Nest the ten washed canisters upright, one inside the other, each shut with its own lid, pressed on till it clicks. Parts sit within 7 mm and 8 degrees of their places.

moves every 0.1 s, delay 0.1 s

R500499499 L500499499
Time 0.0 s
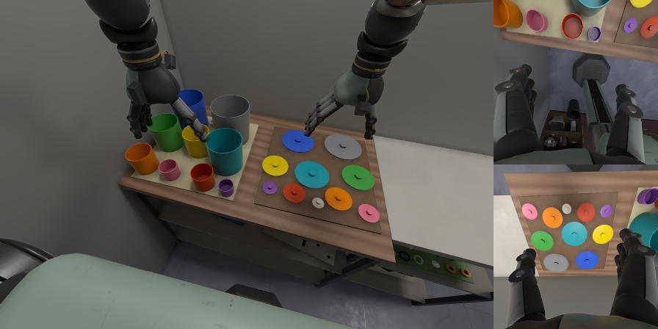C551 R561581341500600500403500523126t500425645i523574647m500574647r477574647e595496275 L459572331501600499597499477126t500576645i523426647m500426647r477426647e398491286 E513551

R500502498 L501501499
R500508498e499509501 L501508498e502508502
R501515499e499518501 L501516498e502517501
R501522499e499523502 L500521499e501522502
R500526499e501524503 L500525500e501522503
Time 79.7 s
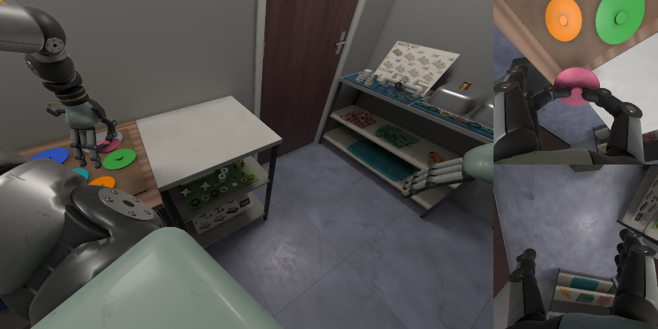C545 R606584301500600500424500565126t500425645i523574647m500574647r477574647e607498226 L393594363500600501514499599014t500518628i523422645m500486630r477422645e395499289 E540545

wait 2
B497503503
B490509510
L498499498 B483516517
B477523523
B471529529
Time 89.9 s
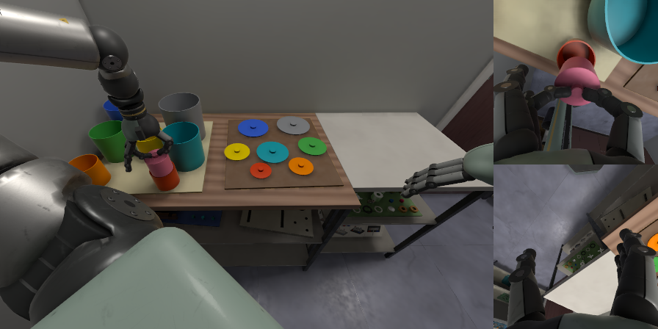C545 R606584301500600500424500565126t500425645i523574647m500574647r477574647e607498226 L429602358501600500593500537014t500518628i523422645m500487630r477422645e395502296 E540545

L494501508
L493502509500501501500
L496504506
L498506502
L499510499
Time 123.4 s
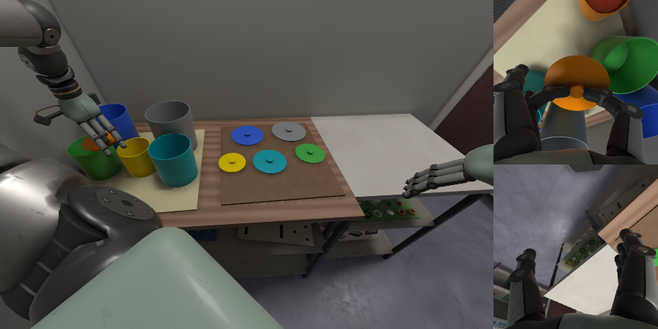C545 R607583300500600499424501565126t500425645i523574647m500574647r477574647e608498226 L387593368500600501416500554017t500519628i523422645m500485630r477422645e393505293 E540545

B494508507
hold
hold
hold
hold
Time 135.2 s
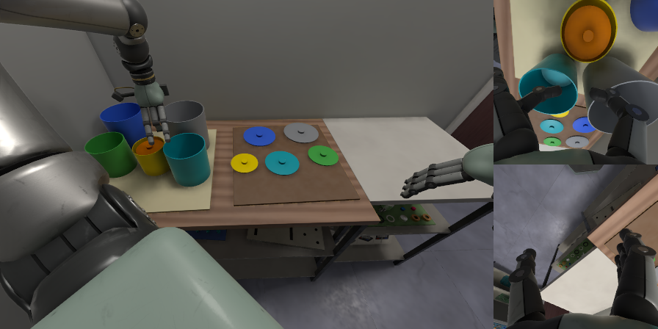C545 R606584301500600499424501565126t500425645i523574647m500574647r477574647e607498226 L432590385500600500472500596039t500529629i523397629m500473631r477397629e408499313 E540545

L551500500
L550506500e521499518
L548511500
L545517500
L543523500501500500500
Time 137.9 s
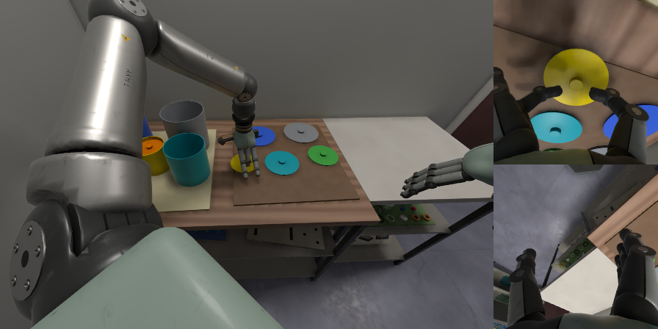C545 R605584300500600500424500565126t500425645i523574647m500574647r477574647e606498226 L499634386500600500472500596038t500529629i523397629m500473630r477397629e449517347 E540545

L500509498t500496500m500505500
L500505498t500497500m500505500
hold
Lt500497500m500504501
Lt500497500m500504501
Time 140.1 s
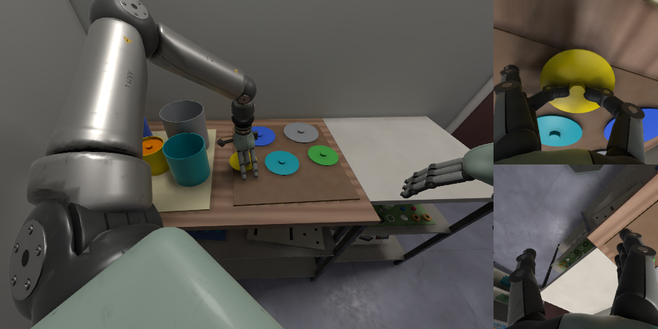C545 R605584300500600499424501565126t500425645i523574647m500574647r477574647e606498225 L498633386500600500472500596019t500521628i523412640m500484630r477412640e447517347 E540545

L483453496i500502501r500502501
L481450496i500503501r500505503
L479450496
L475453496i500503502r500504502
L470458495i500505502
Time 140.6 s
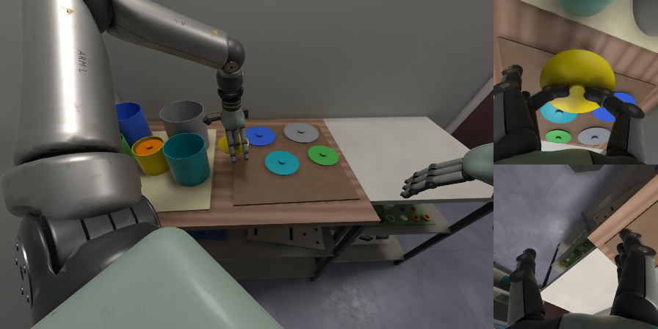C545 R605584300500600500424500565126t500425645i523574647m500574647r477574647e606498226 L489608385501600501472499596019t500521628i523416642m500484630r477417643e435505337 E540545

L464464495
L459470494i500502501m500522485r500501500
L454478493i500502501r500502501
L450484493e474497478
L447489493e478494476
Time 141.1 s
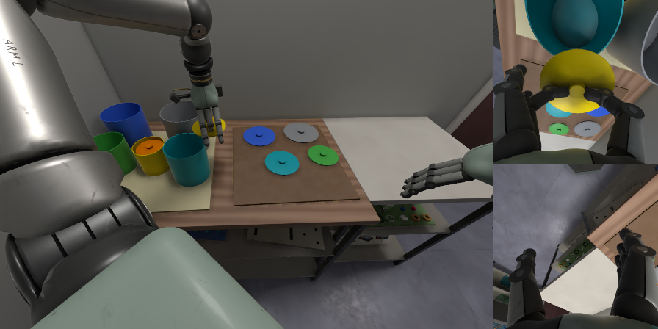C545 R606584300500600500424500565126t500425645i523574647m500574647r477574647e606498226 L468590383501600501472499596019t500521628i523420644m500484630r477420644e419500325 E540545

L447492492e479495477
L447495492e479500479
L447500492e480503481
L449506493
L453510493
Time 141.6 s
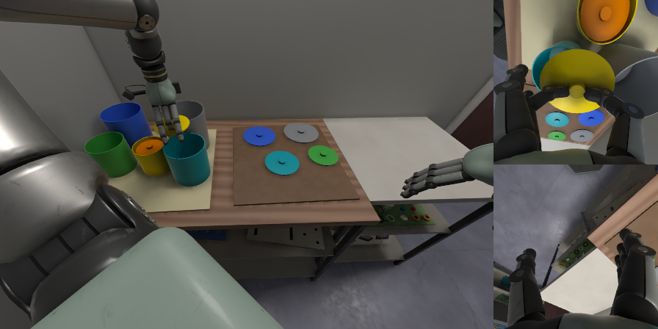C545 R606584301500600500424500565126t500425645i523574647m500574647r477574647e607498226 L436588379501600501472499596019t500521628i523422645m500484630r477421645e404501310 E540545

L460513494
L470512495
L481510496
L489507497
L495503498
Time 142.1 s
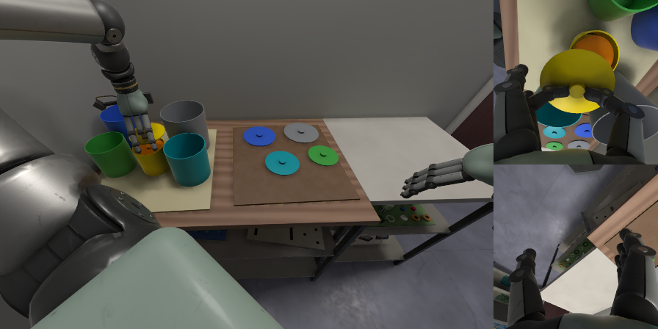C545 R606584301500600500424500565126t500425645i523574647m500574647r477574647e607498226 L419594377500600501472499596019t500521628i523422645m500484630r477421645e399503306 E540545

hold
hold
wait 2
L498501501
L495503505
L490508510
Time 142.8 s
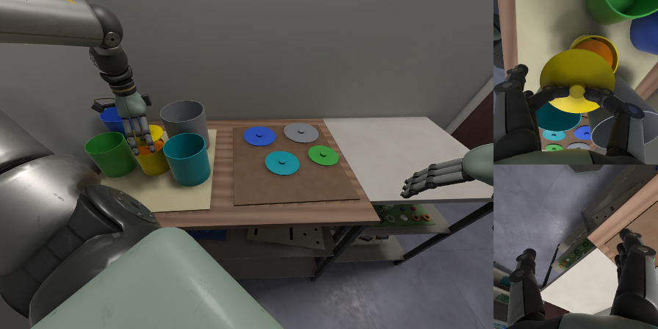C545 R606584301500600500424500565126t500425645i523574647m500574647r477574647e607498226 L417595378500600501472499596019t500521628i523422645m500484630r477421645e398504306 E540545

L487512512
L489515510500500500500
L492518507
L496520503
L499519500
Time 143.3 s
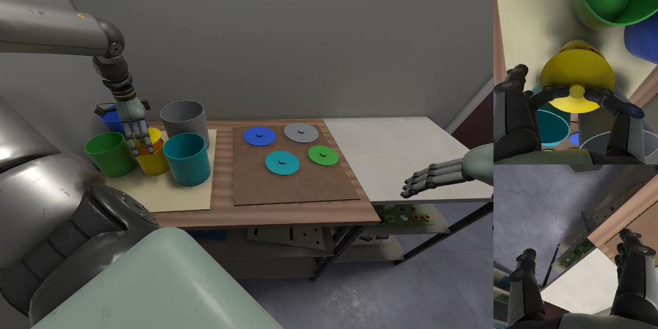C545 R606584300500600499424501565126t500425645i523574647m500574647r477574647e607498226 L412603383500600500472500596019t500521628i523422645m500484630r477421645e399508311 E540545

L501515498
L500511498
L500506499
L500503499
hold
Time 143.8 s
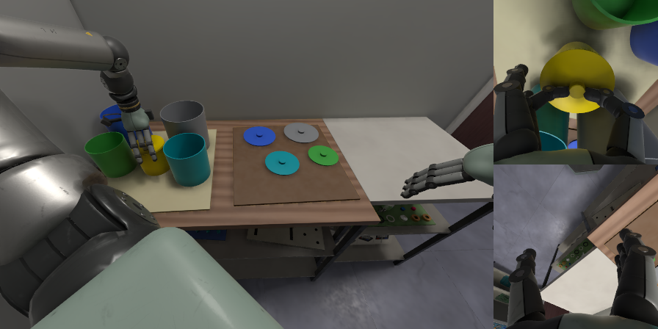C545 R606584300500600500424500565126t500425645i523574647m500574647r477574647e607498226 L412611384500600501472499596019t500521628i523422645m500484630r477421645e397512314 E540545

hold
hold
L500502498
L500504498
L500508498
L500513498
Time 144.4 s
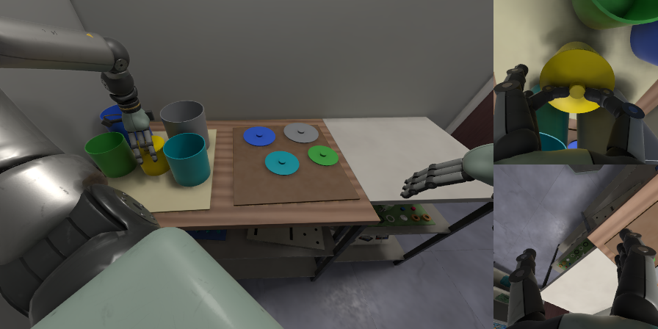C545 R606584301500600500424500565126t500425645i523574647m500574647r477574647e607498226 L411612384500600501472499596019t500521628i523422645m500484629r477421645e397512314 E540545

L500517498
L500520498i500501500m500522488
L500521498
L500523498
hold
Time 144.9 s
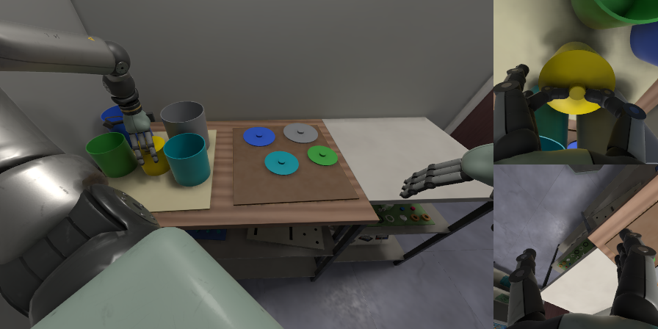C545 R606584301500600500424500565126t500425645i523574647m500574647r477574647e606498228 L411613386500600502472498596020t500521626i523423645m500484626r477421645e396514316 E540545

Lt500486496m500522491
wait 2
L500507498
L500492498
L500481499
L499470498t500486493m500522487
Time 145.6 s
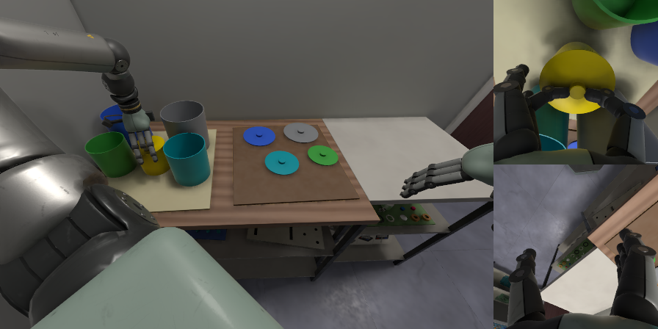C545 R606584301500600499424501565126t500425645i523574647m500574647r477574647e607498227 L411612384500600501472499596019t500521628i523423645m500485629r477421645e397512314 E540545

L499459495t500486492m500522485
L499452495501499500500
L498448498500498500500
L495449498499497500500
L491453497500496500500
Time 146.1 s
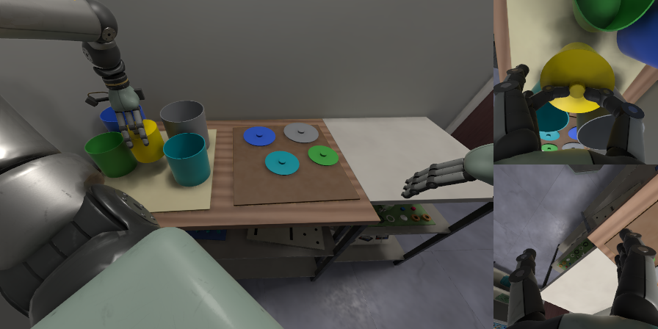C545 R606583300500600500424500565126t500425645i523574647m500574647r477574647e607498226 L411591384500600501471499596019t500521628i523423645m500485630r477421645e402502309 E540545

L487458495500493500500
L482466493500490500500e517482494
L477475492500488500500e514485495
L471487490500486500500e503495496
L468499489500484500500e494504497
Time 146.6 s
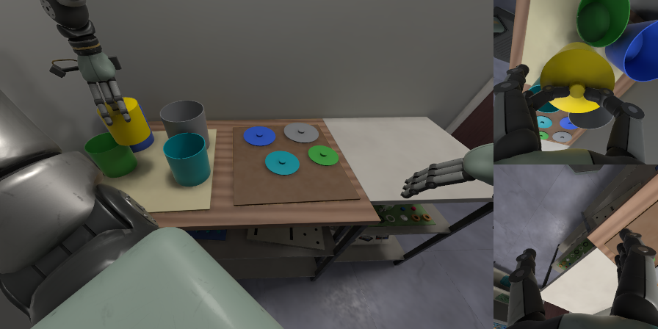C545 R606583300500600500424500565126t500425645i523574647m500574647r477574647e607498226 L402571382500600501457499590019t500521628i523423645m500485630r477421645e409492304 E540545

L468507490500484500500
L470510491500484501500
L476510492500487501500e493506499
L483508492500490500500e497501499
L489504494500494500500e499500500
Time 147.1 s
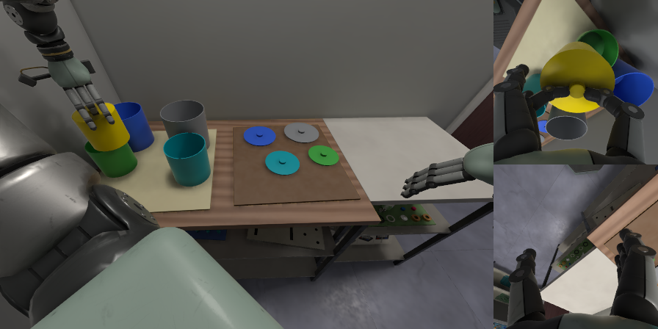C545 R606583300500600499424501565126t500425645i523574647m500574647r477574647e607498226 L386575377500600500433500574019t500521628i523423645m500485630r477421645e405495302 E540545

L493502496501497500500m500523484e499502501
L496500497500498501500e500502502
Le501501503
hold
hold
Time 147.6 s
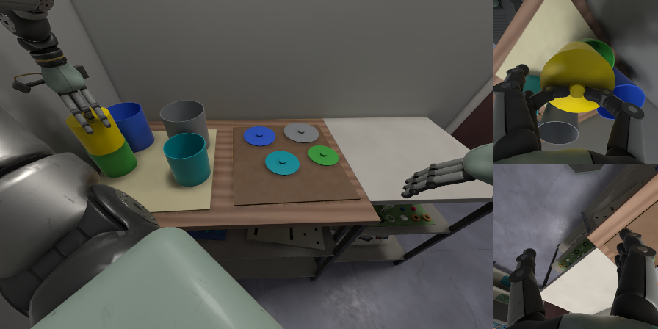C545 R606583300500600500424501565126t500425645i523574647m500574647r477574647e607498226 L382577376499600500428499569019t500521628i523423645m500485630r477421645e404496302 E540545

L501498498
hold
hold
hold
hold
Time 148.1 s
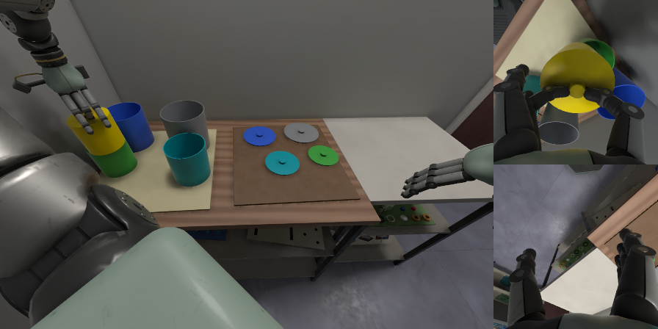C545 R606583300500600499424501565126t500425645i523574647m500574647r477574647e607498226 L382577376499600500428499569019t500521628i523423645m500485630r477421645e404496302 E540545

hold
L499498499
L497498501
L495498504
L493498506
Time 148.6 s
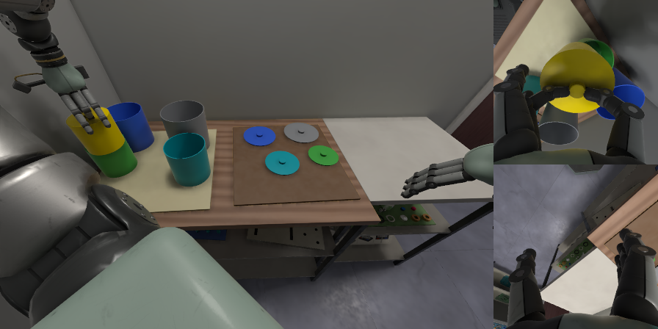C545 R606583300500600500424500565126t500425645i523574647m500574647r477574647e607498226 L382577377499600500428499569019t500521628i523423645m500485630r477421645e404496302 E540545

L491499508
L489499509
L489501509
L491502507501500500500
L494505504
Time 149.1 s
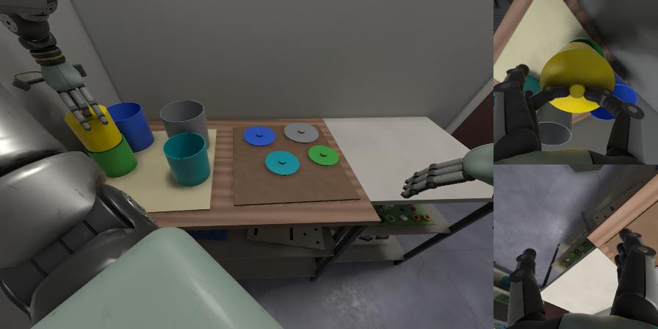C545 R606584300500600499424501565126t500425645i523574647m500574647r477574647e607498226 L376578382499600500428500569019t500521628i523423645m500485630r477421645e406498310 E540545

L496508501
L498514500
L500519500t500486493m500523483
L500526499
L500530498
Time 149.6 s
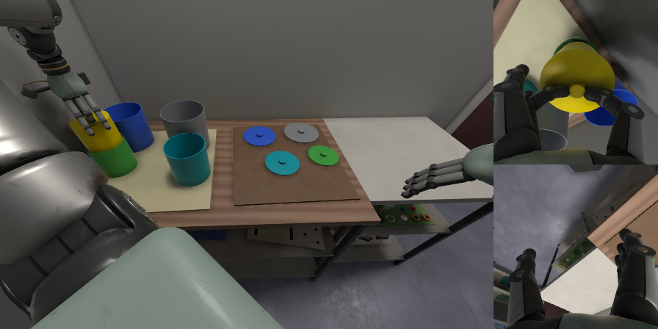C545 R606583300500600500424500565126t500425645i523574647m500574647r477574647e607498226 L374585384500600501428499569019t500521629i523423645m500485630r477421645e403503312 E540545

L500533498
L500533498
L500529499
L500524499
L500517498
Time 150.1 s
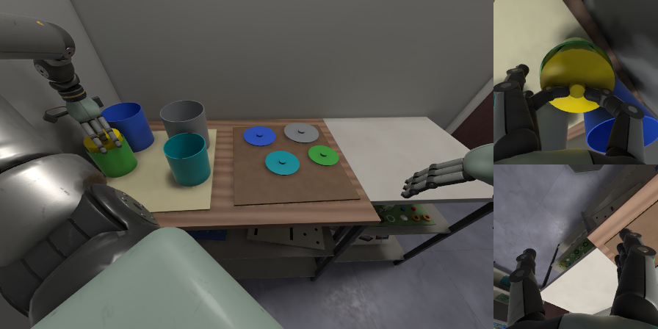C545 R606583300500600499424501565126t500425645i523574647m500574647r477574647e607498226 L374604384500600500428499569018t500521629i523423645m500485630r477421645e397512312 E540545

L500512498t500490495m500518488
L500507498t500496499m500507497
L501502498t500501500m500500501
Lm500499501
Lt500501500m500499500
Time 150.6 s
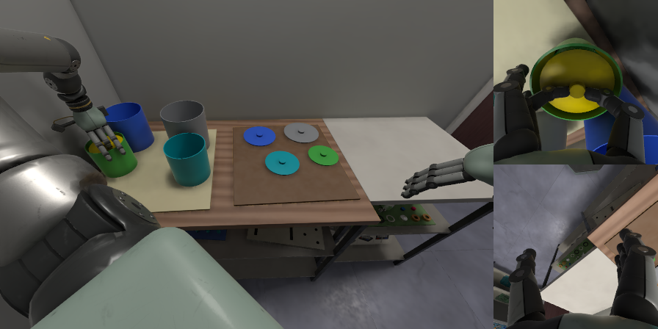C545 R606584300500600500424500565126t500425645i523574647m500574647r477574647e607498226 L374611384499600501428499569020t500521629i523423645m500484630r477421645e395515313 E540545

Lt500501500m500499500
Lt500503500m500496500
Lt500506501i500492496m500491501r500492496
Lt500507501i500486492m500490501r500486492
Li500486492m500491501r500486492
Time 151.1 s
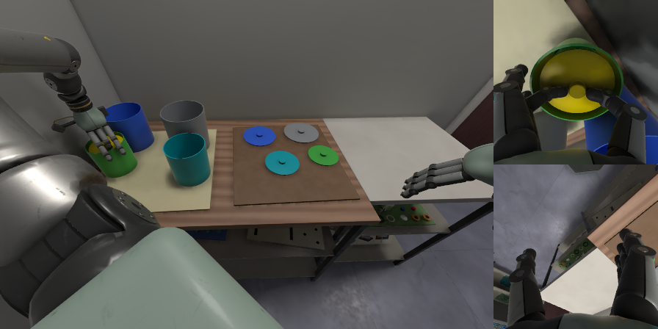C545 R606584301500600500424500565126t500425645i523574647m500574647r477574647e607498226 L374611384499600501428499569027t500525628i523419643m500480630r477417643e395515313 E540545

Lt500505501i500487492m500493501r500488492
Li500490494r500491493
Li500492494r500492493
L500500498t500505501i500493495m500494501r500496497
L500496498t500506501m500493502r500496497
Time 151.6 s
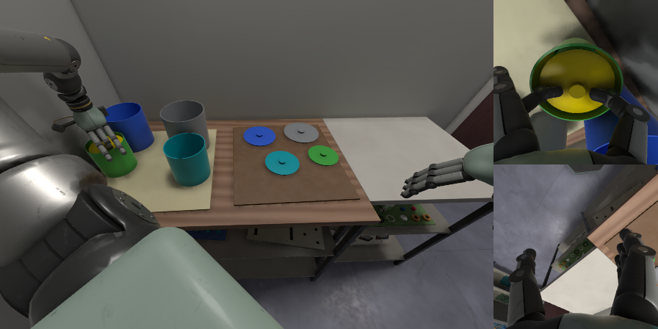C545 R606584301500600500424500565126t500425645i523574647m500574647r477574647e607498226 L374611384499600501428499569037t500529628i523401633m500474630r477403634e395515313 E540545

L500491499m500493502r500496496
L501483499t500501500i500496496m500498501r500497497
L501476498t500497500m500503500r500496497
L500469497t500496500m500504499
L500465498i500497498
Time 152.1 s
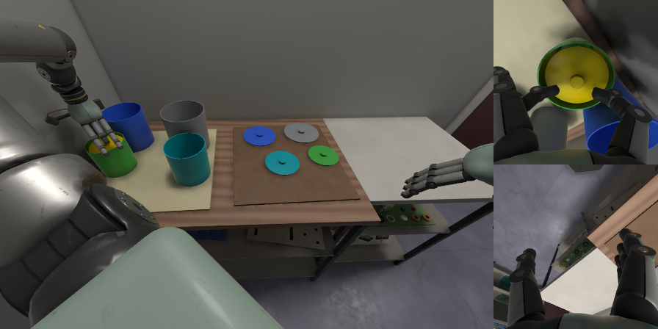C545 R606583300500600500424501565126t500425645i523574647m500574647r477574647e607498226 L374603384499600501428499569045t500532629i523400632m500469631r477399631e397512312 E540545

L500468499r500499499
L500474499i500497497m500501500
L499482498
L500489498
hold
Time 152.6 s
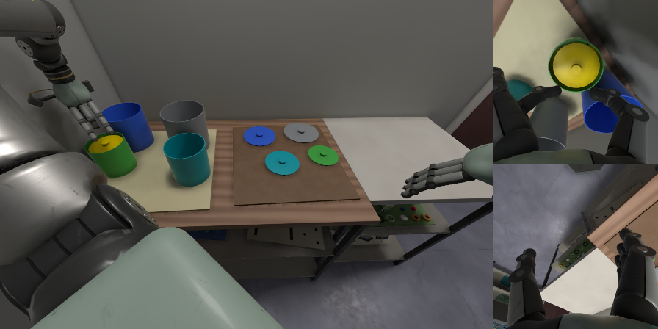C545 R606584301500600500424500565126t500425645i523574647m500574647r477574647e607498226 L374589384499600501428499569040t500530629i523397629m500472631r477397629e401505312 E540545

hold
hold
B502499499
B506494495
B512488489
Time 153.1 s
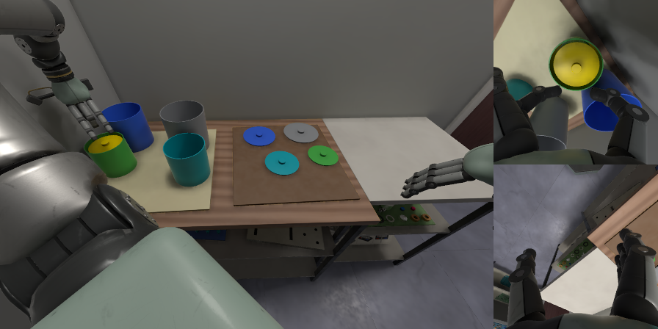C545 R606583301500600500424501565126t500425645i523574647m500574647r477574647e607498226 L374589384500600501428499569040t500530629i523397629m500472631r477397629e402504312 E540545

B519481482
B525475477
B530469472
B535464467
B538460464
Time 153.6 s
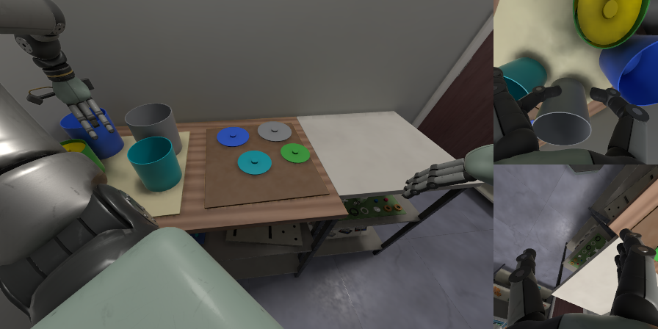C545 R607584300500600499424501565126t500425645i523574647m500574647r477574647e605498227 L374588384500600501428499569040t500530629i523397629m500472631r477397629e399504310 E540545

B542456460
B544454458
B545452456
L500498498 B546450455
B547450455
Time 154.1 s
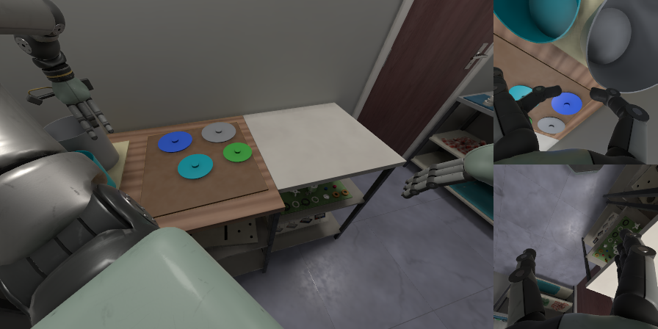C545 R606584300500600499424501565126t500425645i523574647m500574647r477574647e603498227 L374589384500600501428499569040t500530629i523397629m500472631r477397629e397504309 E540545

B547451455
B544454457
B542456459
B539459463
B536463466
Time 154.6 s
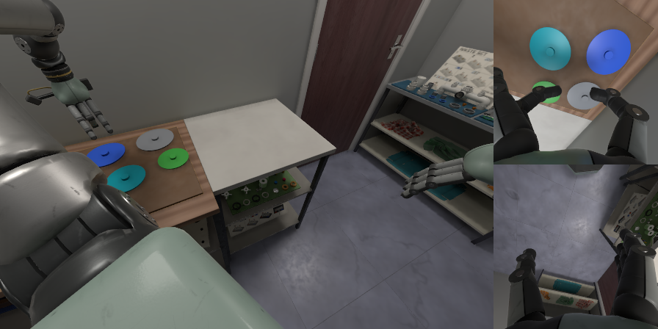C545 R606584300500600499424500565126t500425645i523574647m500574647r477574647e603498227 L373588384499600501428499569040t500530629i523397629m500472631r477397629e397504310 E540545

B531469471
B526474475
B520480481
B514486487
B508492493
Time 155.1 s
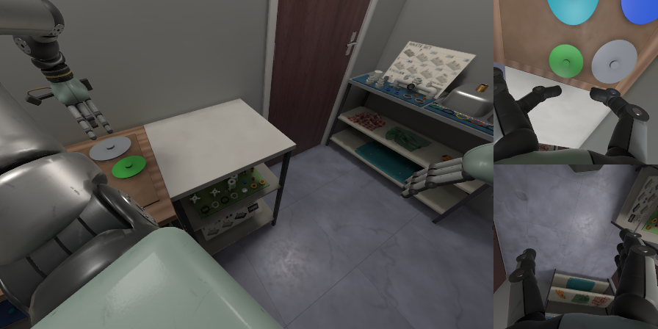C545 R605584300500600500424500565126t500425645i523574647m500574647r477574647e604498226 L373588384499600501428499569040t500530629i523397629m500472631r477397629e399504311 E540545

hold
hold
hold
hold
hold
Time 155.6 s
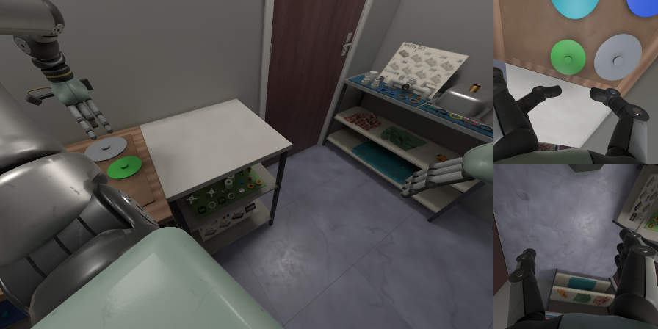C545 R606583301500600500424501565126t500425645i523574647m500574647r477574647e607498226 L374589384500600501428499569040t500530629i523397629m500472631r477397629e403504312 E540545

hold
hold
hold
hold
hold
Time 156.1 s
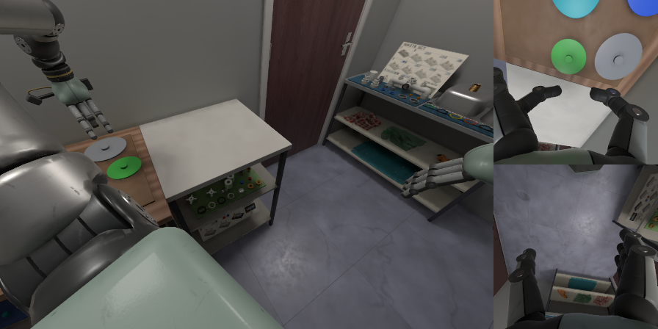C545 R606583300500600500424500565126t500425645i523574647m500574647r477574647e607498226 L374588384500600501428499569040t500530629i523397629m500472631r477397629e402504312 E540545

L501503498
L502509498
L503519498500499500500
L504528497500498500500
L505538497500497500500
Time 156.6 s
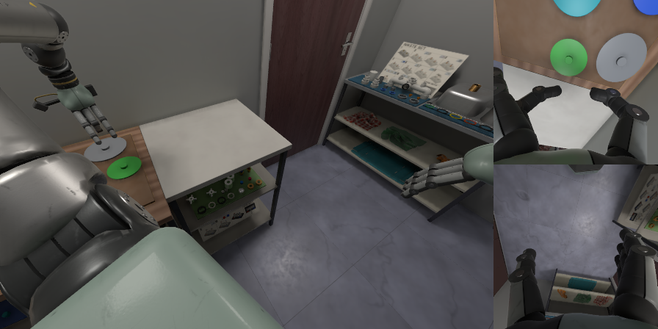C545 R606584300500600500424500565126t500425645i523574647m500574647r477574647e607498226 L375597384500600501427499568040t500530629i523397629m500472631r477397629e399508311 E540545

L506544497500497500500
L507548497500497500500
L507547497501497500500
L506540497501497500500
L504531497
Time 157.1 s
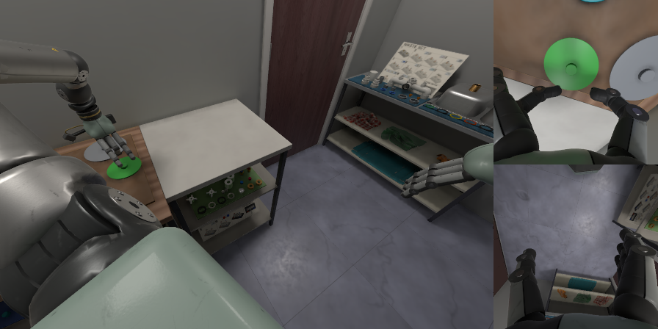C545 R606583300500600499424500565126t500425645i523574647m500574647r477574647e607498226 L378620383500600501423499564040t500530629i523397629m500472631r477398629e393518312 E540545

L503521497500499500500
L502512498
hold
L500500498
hold
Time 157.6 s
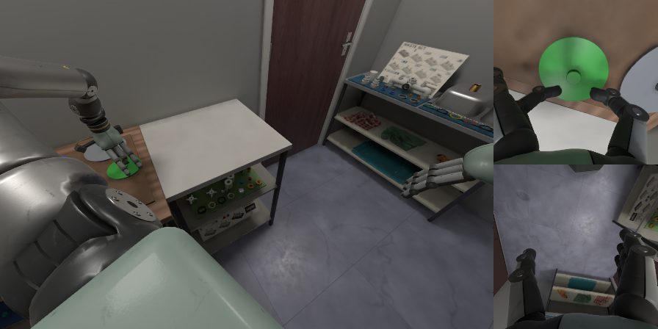C545 R606584300500600500424500565126t500425645i523574647m500574647r477574647e607498226 L379629383500600501422499563040t500530629i523397629m500472631r477398629e391524314 E540545

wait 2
L500502497
L500506496
L501510495
L501513495t500498500m500502500
L500514496t500495500m500505500
